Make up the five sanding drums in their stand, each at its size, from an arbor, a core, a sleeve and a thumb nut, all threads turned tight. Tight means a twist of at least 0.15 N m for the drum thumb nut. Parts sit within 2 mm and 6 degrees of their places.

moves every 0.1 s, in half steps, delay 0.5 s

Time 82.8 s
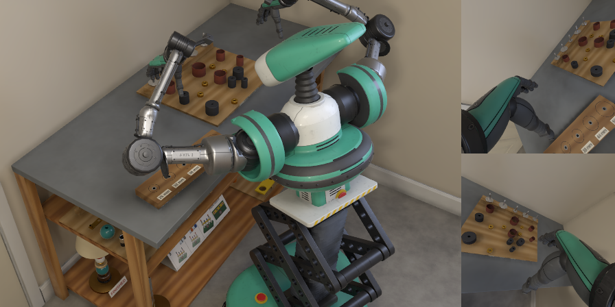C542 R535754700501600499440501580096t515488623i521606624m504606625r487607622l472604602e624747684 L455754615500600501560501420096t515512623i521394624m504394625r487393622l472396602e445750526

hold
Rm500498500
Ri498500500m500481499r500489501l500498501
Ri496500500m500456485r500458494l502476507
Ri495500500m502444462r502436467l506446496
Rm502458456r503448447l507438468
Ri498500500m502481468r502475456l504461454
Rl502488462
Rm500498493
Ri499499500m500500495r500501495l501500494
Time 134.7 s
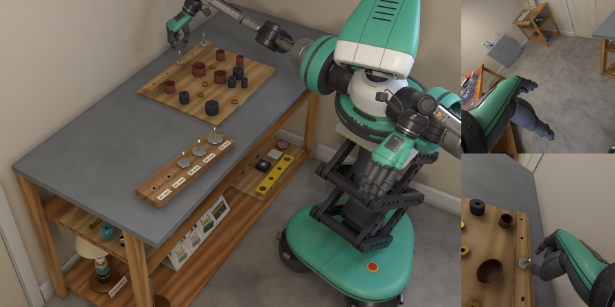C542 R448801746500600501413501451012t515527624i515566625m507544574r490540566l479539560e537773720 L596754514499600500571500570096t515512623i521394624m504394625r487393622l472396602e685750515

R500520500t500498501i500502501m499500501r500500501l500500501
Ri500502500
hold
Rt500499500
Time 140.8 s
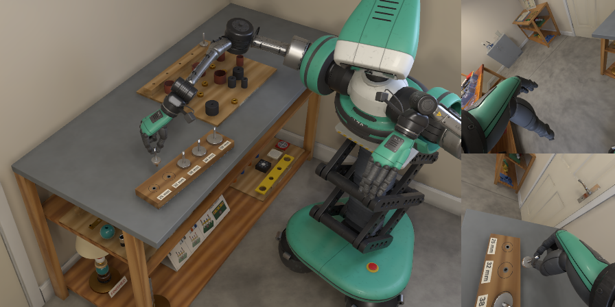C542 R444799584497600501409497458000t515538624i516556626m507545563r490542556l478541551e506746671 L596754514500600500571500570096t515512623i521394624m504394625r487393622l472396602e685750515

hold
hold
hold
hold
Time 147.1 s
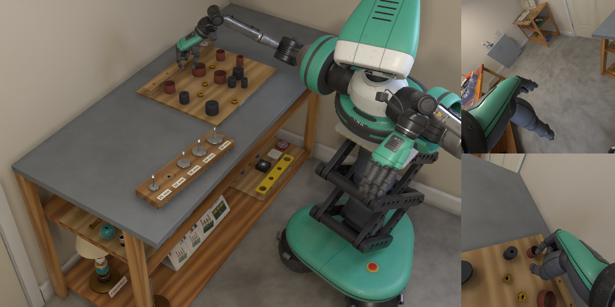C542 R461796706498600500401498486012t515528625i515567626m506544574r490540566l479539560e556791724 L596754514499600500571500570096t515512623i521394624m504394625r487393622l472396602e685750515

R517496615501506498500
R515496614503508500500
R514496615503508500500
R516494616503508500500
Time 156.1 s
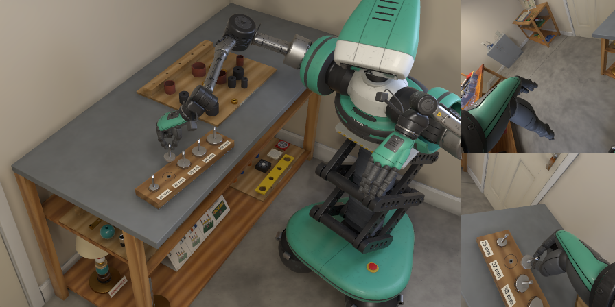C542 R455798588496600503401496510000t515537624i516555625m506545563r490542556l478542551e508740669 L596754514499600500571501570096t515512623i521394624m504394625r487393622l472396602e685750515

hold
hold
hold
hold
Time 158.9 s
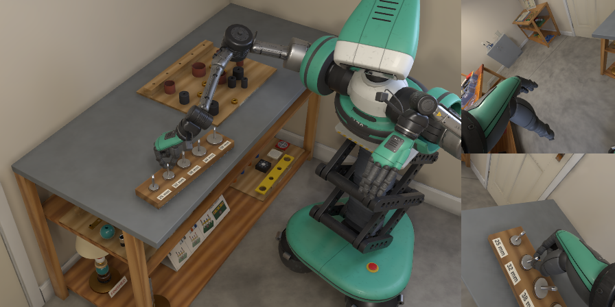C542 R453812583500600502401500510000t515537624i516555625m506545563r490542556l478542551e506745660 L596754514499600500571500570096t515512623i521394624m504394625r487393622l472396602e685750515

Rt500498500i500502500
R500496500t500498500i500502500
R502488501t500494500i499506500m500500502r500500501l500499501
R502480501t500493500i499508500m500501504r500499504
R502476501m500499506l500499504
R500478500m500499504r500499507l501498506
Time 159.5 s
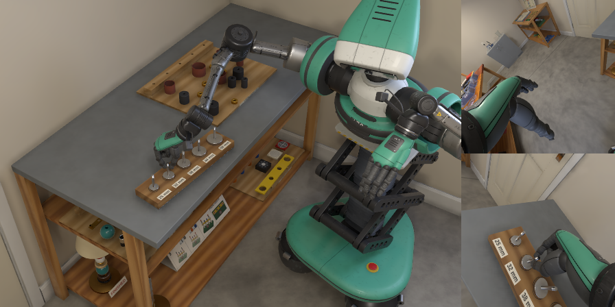C542 R453812583500600502401500510000t515535625i516556626m506545563r490541556l478542551e506745660 L596754514499600500571500570096t515512623i521394624m504394625r487393622l472396602e685750515

Ri500502500m500497505
R500496500m500499504r500500504l500500503
Rm500499504r500500502l500500502
Rr500500502
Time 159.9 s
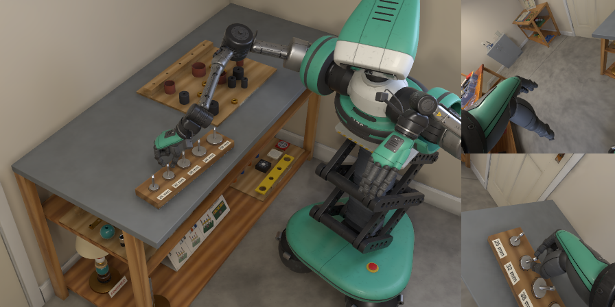C542 R454810583500600502401499510008t515530625i516561626m506545565r490541557l478541552e506744661 L596754514499600500571500570096t515512623i521394624m504394625r487393622l472396602e685750515

Rm500500502
Rt500496501i500506501m499500505
Rt500484502i500517502m499505523
Rt500471501i502530501m498527544
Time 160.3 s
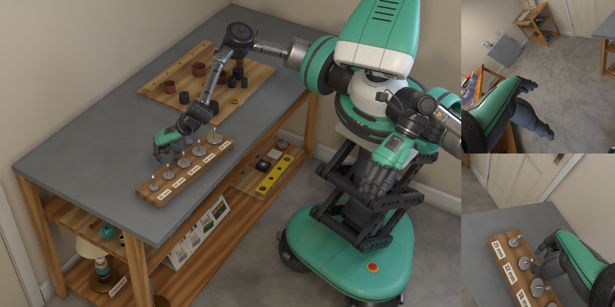C542 R454807583500600502401499510011t515528625i515565626m506543571r490540564l478540557e506743661 L596754514499600500571500570096t515512623i521394624m504394625r487393622l472396602e685750515

Rt501467498i506532498m499552545l501500501
Rt501475496i506522497m499557528
Ri506511497m502536508
Rm502518500
hold
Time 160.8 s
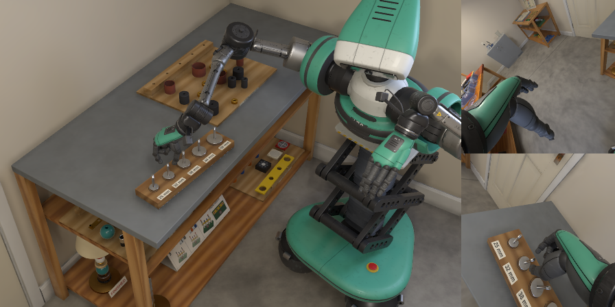C542 R454807583500600502401499510020t514523626i515573627m506543581r490540566l478540559e506743661 L596754514499600500571500570096t515512623i521394624m504394625r487393622l472396602e685750515

Ri501503499
hold
Rm500501500
hold
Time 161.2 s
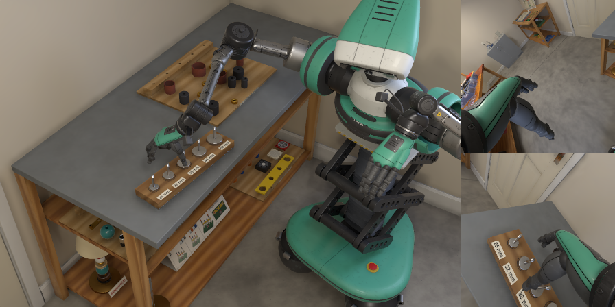C542 R454807583500600502401499510096t515490624i522603625m505599626r490540566l479540560e506743661 L596754514499600500571500570096t515512623i521394624m504394625r487393622l472396602e685750515

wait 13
R505480514500496500500t500506502i500498501m500498500
R510466530500490500500t500513502i500493501m500493500
R521472563500478500500t500516501i500488500m500488500
R530494590500468500500i500489500m500488500
R536506606500464497500t499509499i500491499m500488500
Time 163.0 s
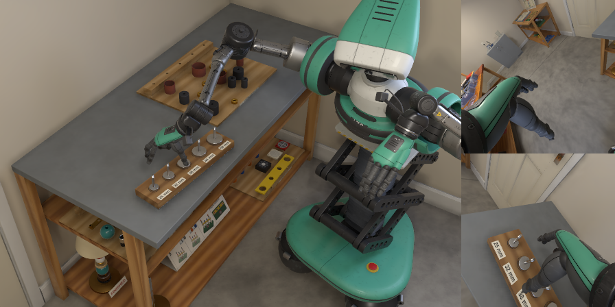C542 R454807583500600502401499510096t515488623i523604625m506606625r490540566l479540560e506743661 L596754514499600500571500570096t515512623i521394624m504394625r487393622l472396602e685750515

R536508606500462497500t499504500i500496500m500490500
R537508605501462498500t500503500i500495500m500495500
R537508605501462498500t500503500i500499500m500501500
R537508607501462498500t501507500i500497500m500500499r500500499l500500499e578602603
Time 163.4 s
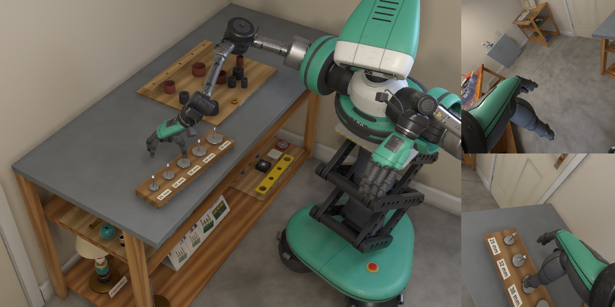C542 R455803589499600502400499502083t516500625i523596626m506600625r490540566l479540560e507743670 L596754513499600500571500570096t515512623i521394624m504394625r487393622l472396602e685750515

R536510609501462498500t500501500i500499500m500499500r500501500l500499500e590602587
R536510609501462498500t500498500m500497500r500501500e597598570
R534510608500462497500r500500501e599588554
R534508608500462497500e599572541
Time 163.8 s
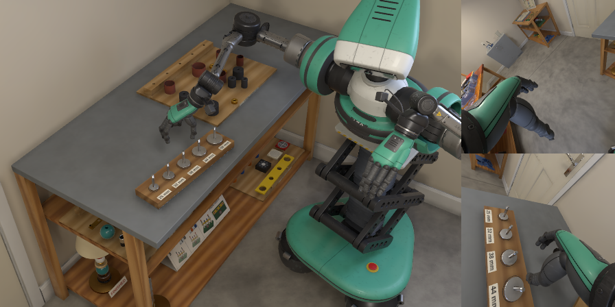C542 R463804611499600501403500476065t515508624i523588625m506587625r490540566l479540560e515754698 L596754514499600500571500570096t515512623i521394624m504394625r487393622l472396602e685750515

R536508609501462498500
R536506609501462498500
R534508608501462498500
R534508605501462498500
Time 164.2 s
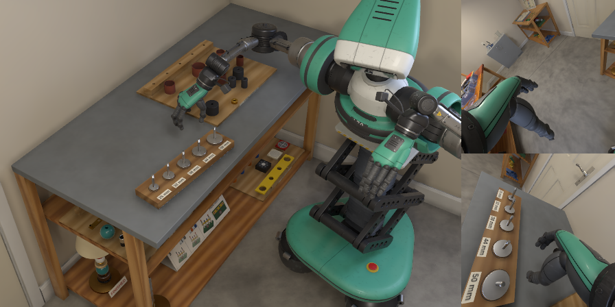C542 R470805633499600501413500451061t515510624i523586625m506587625r490541566l479539559e533775717 L596754514499600500571500570096t515512623i521394624m504394625r487393622l472396602e685750515

R531510595501466498500r500500499
R523520570500476497500
R512528541500486497500
R504522518
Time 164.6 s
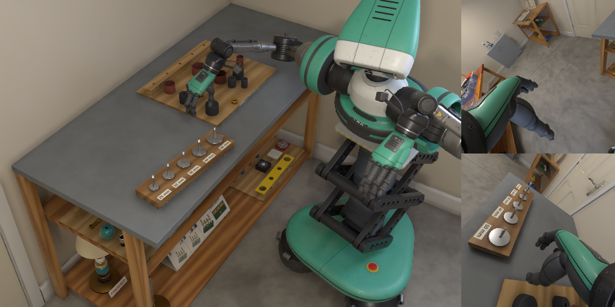C542 R477806655499600501429500429062t515508624i523586625m506585625r490540567l479539560e553789724 L596754514499600500571500570096t515512623i521394624m504394625r487393622l472396602e685750515

R501508506501498498500
R500500500
hold
hold
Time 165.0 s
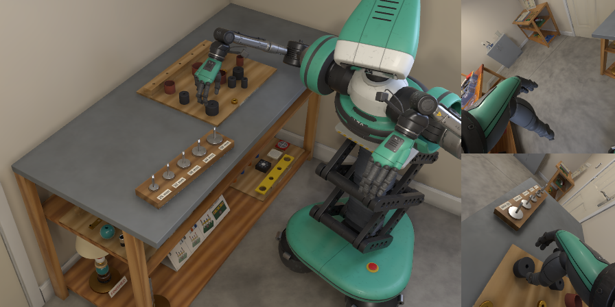C542 R483809673499600500447500415062t515508624i523586625m506585625r490540566l479539560e565795724 L596754514499600500571500570096t515512623i521394624m504394625r487393622l472396602e685750515

hold
hold
R501518498
R503536500503500500500
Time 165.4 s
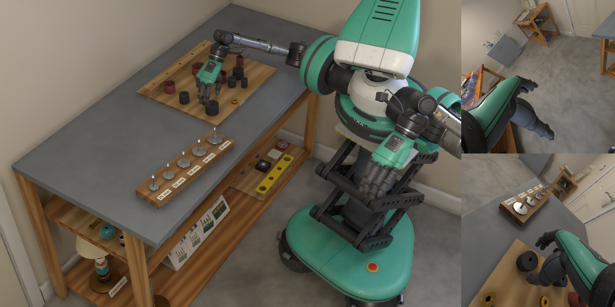C542 R484812676499600500450500414062t515508624i523586625m506585625r490540566l479539560e566796724 L596754514499600500571500570096t515512623i521394624m504394625r487393622l472396602e685750515

R503542500
R500536500
R500522500e509500502
hold
hold
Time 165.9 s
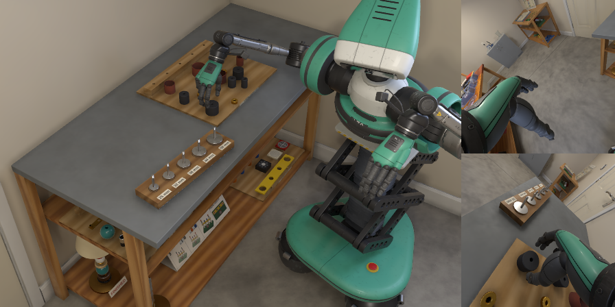C542 R484814675500600501450501414062t515508624i523586625m506585625r490540566l479539560e566796724 L596754514499600500571500570096t515512623i521394624m504394625r487393622l472396602e685750515

hold
hold
R500500500t500503500i500497500m500497500
Rt500505500i500495500m500495500
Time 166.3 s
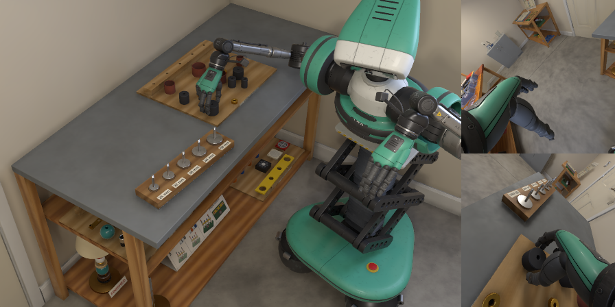C542 R484820675500600502450502414062t515508624i523586625m506585625r490540566l479539560e569798723 L596754514500600500571500570096t515512623i521394624m504394625r487393622l472396602e685750515

Rt500505500m500495500
Rt500505500i500495500m500495500
Rt500504500i500495500m500495500
Rt500504500i500495500m500495500
Rt500504500i500495500m500495500
Rt500499500i500498500m500495500
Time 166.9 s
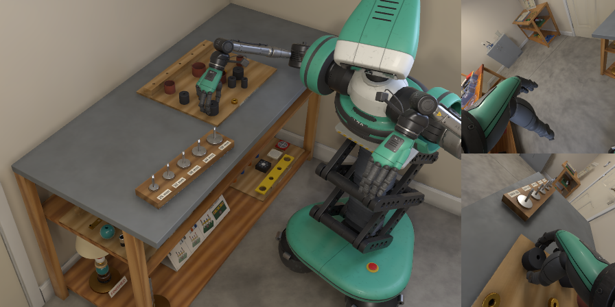C542 R484820675500600502450501414056t515511624i523582625m506582625r490540566l479539560e569797724 L596754514499600500571500570096t515512623i521394624m504394625r487393622l472396602e685750515

Rt500503500m500499500
Rt500509499i500497499m500497499r500500498l500501498
Rt501516498i500494499m500496498r500500497l501500497
Rm500494498l501500497
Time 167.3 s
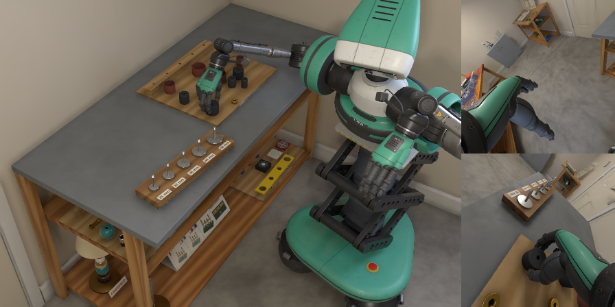C542 R484820675500600502450501414046t515515624i523577625m506577625r490540566l479539560e569797724 L596754514499600500571500570096t515512623i521394624m504394625r487393622l472396602e685750515

Rt501515498i499492499m500492498r500500497l501501497
Rr500500497l501500497
R501496498l500500498
R500478493r500500497l500500498
R501460486500498500500
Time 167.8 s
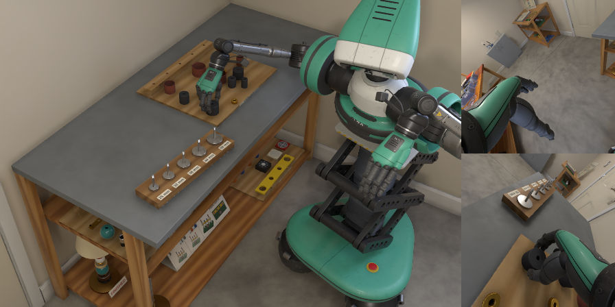C542 R484820675500600502450501414044t515517624i524576625m506575625r490540564l479539558e569797724 L596754514499600500571500570096t515512623i521394624m504394625r487393622l472396602e685750515

R503454465500496500500
R504456448500494500500r500501498l500501498
R504466448500494500500
R504476458
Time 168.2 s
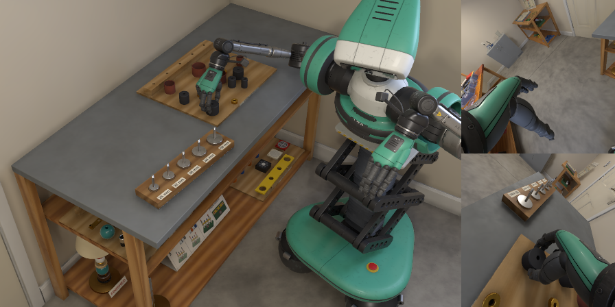C542 R484820675500600502450502414043t515517624i524576625m506575625r490540561l479539555e569797724 L596754514499600500571500570096t515512623i521394624m504394625r487393622l472396602e685750515

R504488478r499501499l500501499
hold
R500498500
Rr500501499
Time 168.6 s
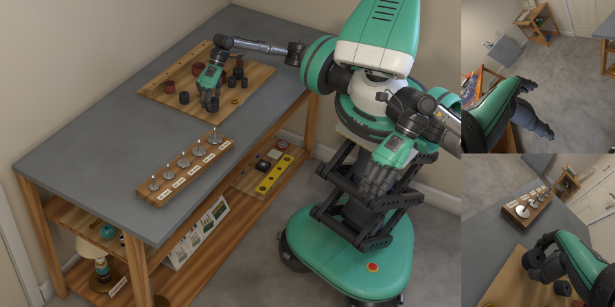C542 R485812669500600502452502412043t515517624i523575625m506575625r490540559l479540553e564795724 L596754514499600500571501570096t515512623i521394624m504394625r487393622l472396602e685750515

R500498497498498499500
R503490480500496500500
R505480456500494500500
R506470432499492502500
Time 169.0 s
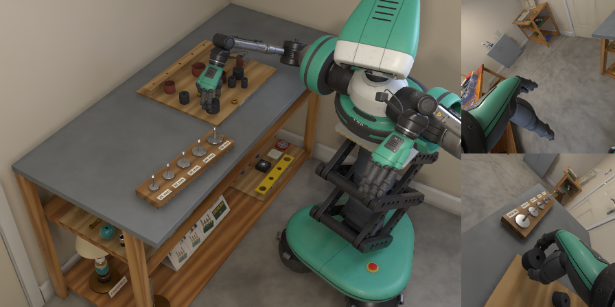C542 R485809663500600502453502412043t515517624i523575625m506575625r490541557l478541551e560794724 L596754514499600500571500570096t515512623i521394624m504394625r487393622l472396602e685750515

R507464420499492502500e448466496
R507460413500490500500
R507460413498490499500
R508462419497492500500
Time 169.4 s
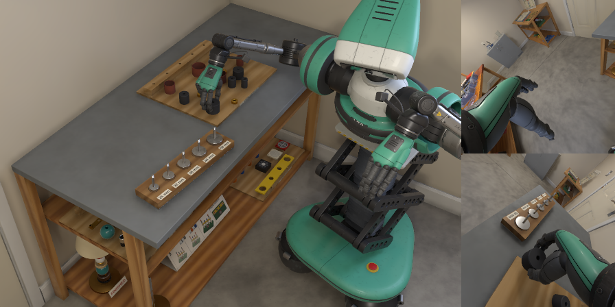C542 R486808661500600502455501411043t515517625i523575625m506575625r490542556l478541551e559794724 L596754514499600500571501570096t515512623i521394624m504394625r487393622l472396602e685750515

R508470429497492500500
R505490446
R503510465500496500500
R502514484
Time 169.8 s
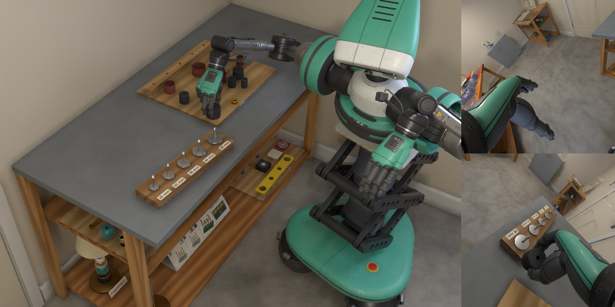C542 R487801644500600502461501408043t515517625i523575625m506575625r490542556l478541551e549787723 L596754514500600500571500570096t515512623i521394624m504394625r487393622l472396602e685750515

hold
hold
hold
R500498500
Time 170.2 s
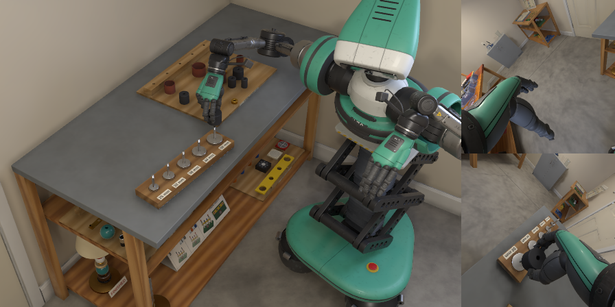C542 R488797631500600501465501406043t515517625i523575625m506575625r490542556l478541551e538780719 L596754514499600500571501570096t515512623i521394624m504394625r487393622l472396602e685750515

hold
hold
hold
R500504500
R500510497501500498500
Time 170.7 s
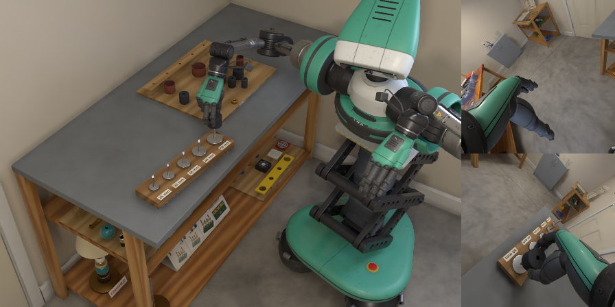C542 R489798629500600501466501406043t515517625i523575625m506575625r490542556l478541551e537780719 L596754514499600500571500570096t515512623i521394624m504394625r487393622l472396602e685750515

R500514497
R498518499
R500528500
R500538500
R500544500
R500546500
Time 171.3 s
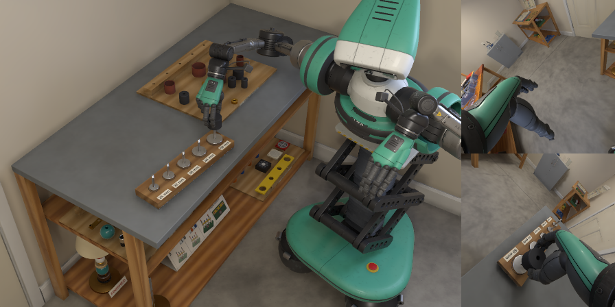C542 R488800629501600501466501406043t515517625i523575625m506575625r490542556l478541551e537780719 L596754514499600500571500570096t515512623i521394624m504394625r487393622l472396602e685750515

R502536501e509498504
R502524501
R500510500
hold
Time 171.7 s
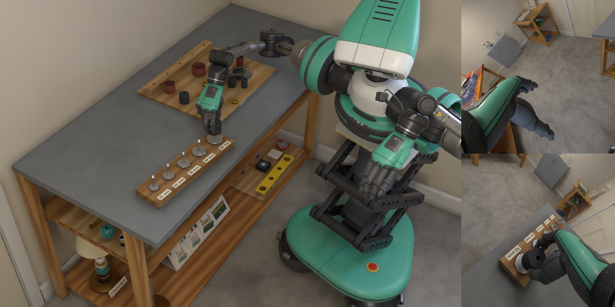C542 R488806629501600501466502406043t515517625i523575625m506575625r490542556l478541551e538780719 L596754514499600500571500570096t515512623i521394624m504394625r487393622l472396602e685750515

hold
hold
hold
hold
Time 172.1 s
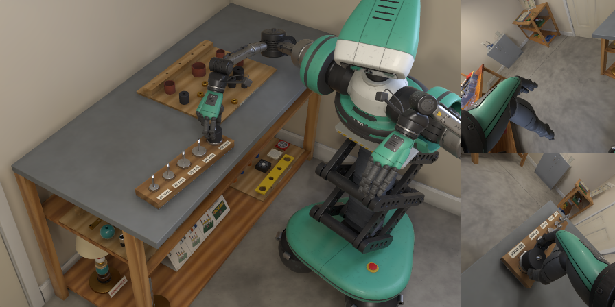C542 R488813629501600501466501406043t515517625i523575625m506575625r490542556l478541551e540781720 L596754514499600500571501570096t515512623i521394624m504394625r487393622l472396602e685750515

hold
Rt501508499i500496500m500497500
Rt500501500i500500501m500499500
R500498500t500499500i500501500m500501500
Rt500498500i500501500m500502500
Rt500498500i500502500m500502500
R500494500t500497500i500503500m500503500
R500474503t500494500i500506500m500507500r500500503l500500502
R496454509t500496500r500499504l500499503
R484452535r500497505l501498506
R468462566r500499505
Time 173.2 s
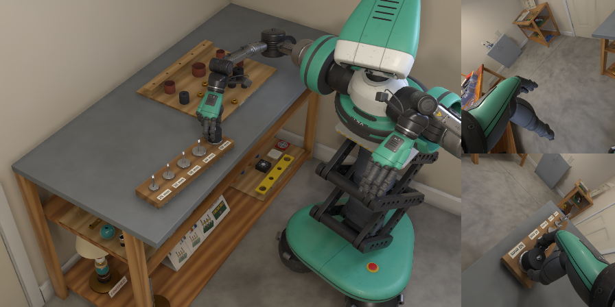C542 R488813629501600501466501406047t515515625i524577626m506577626r490542556l478541551e540781720 L596754514499600500571500570096t515512623i521394624m504394625r487393622l472396602e685750515

R457482588r500500504l500500503
R451500596r500501503l500500502
R450510600r500500502l500500502e521510508
R450510600r500500502
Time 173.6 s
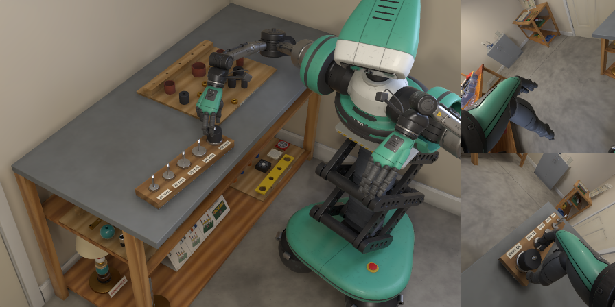C542 R488807630500600501466501406058t515510625i524583626m506583626r490541559l478541553e540781720 L596754514499600500571500570096t515512623i521394624m504394625r487393622l472396602e685750515

R452510599
R452508599r500500501
R450510600
R452510599
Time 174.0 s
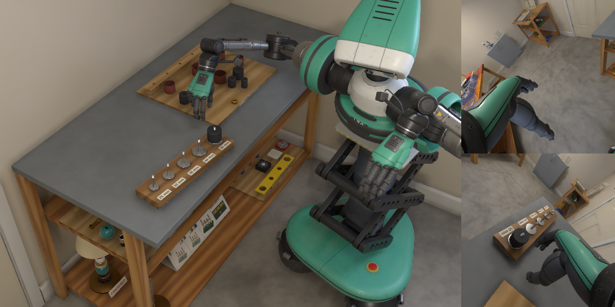C542 R479804648500600501466501406059t515510625i524583626m506584626r490541564l478540558e544785721 L596754514499600500571500570096t515512623i521394624m504394625r487393622l472396602e685750515

R451510596e487484498
R457512588
R469520562
R482530534
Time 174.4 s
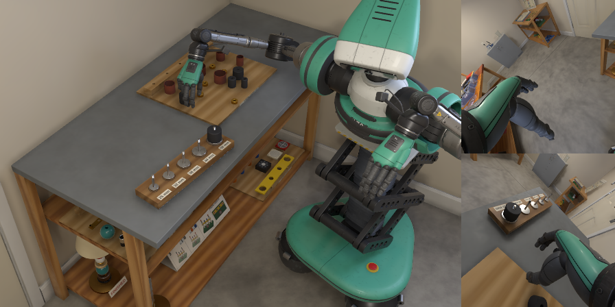C542 R468806669500600501466501406059t515510625i524583626m506584626r490540566l478539559e546786722 L596754514499600500571501570096t515512623i521394624m504394625r487393622l472396602e685750515

R492522514
hold
hold
hold
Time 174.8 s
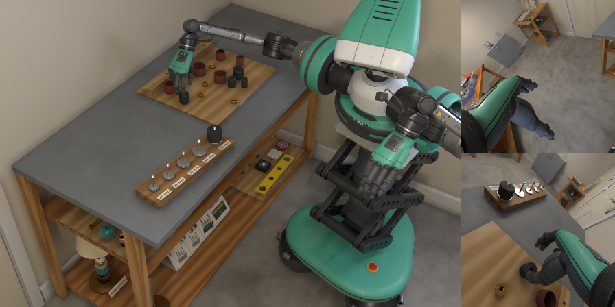C542 R459809688501600501466501406059t515510625i524583626m506584626r490540566l478539559e543784721 L596754514499600500571501570096t515512623i521394624m504394625r487393622l472396602e685750515

hold
hold
hold
R500516500502500501500t500505500i500496500m500496500
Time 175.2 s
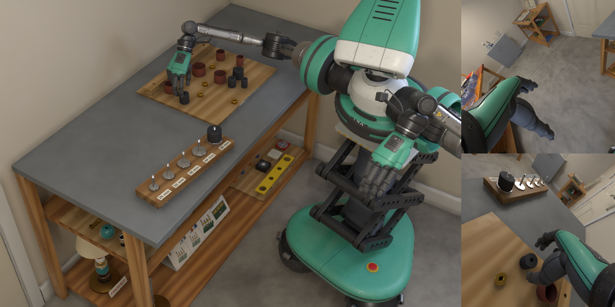C542 R457812691500600501466501406059t515510625i524583626m506584626r490540566l478539559e542784721 L596754514499600500571500570096t515512623i521394624m504394625r487393622l472396602e685750515

R500532500500500503500
R500540500t500501500i500499500m500499500
R500534500t500506499i500497499m500496499r500500499
R500520500t500501500i500498500m500498500r500499500
Rt500507499i500496499m500496499r500500499l501500499
Rt500498500i500501500m500501500r500500501l500500501
